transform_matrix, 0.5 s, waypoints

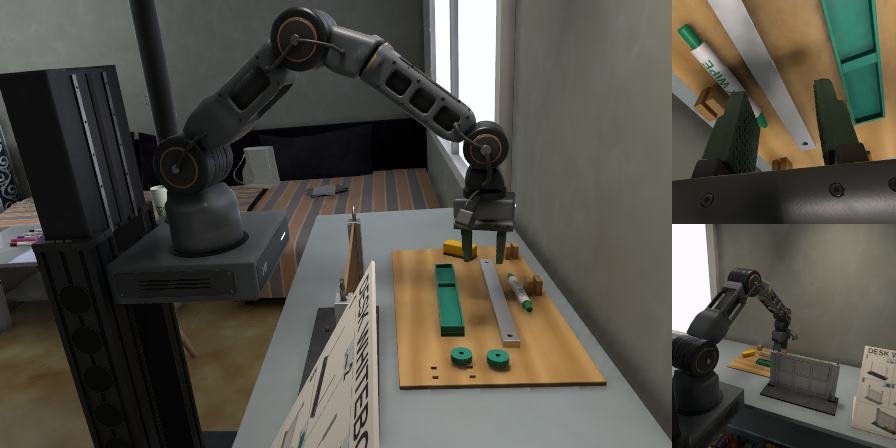R 583 -81 94, 0 -1 -100, -97 26 0, 42. Base. Camera 444 -902 446, -13 94 -33, 99 11 -9
matrix: -0.256 -0.967 -0.003 0.583 -0.967 0.256 -0.005 -0.081 0.006 0.002 -1.000 0.094; gripper: 0.042
base: 0.000 0.000 0.000

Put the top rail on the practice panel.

matrix: -0.046 -0.999 -0.002 0.599 -0.999 0.046 0.000 -0.061 0.000 0.002 -1.000 0.083
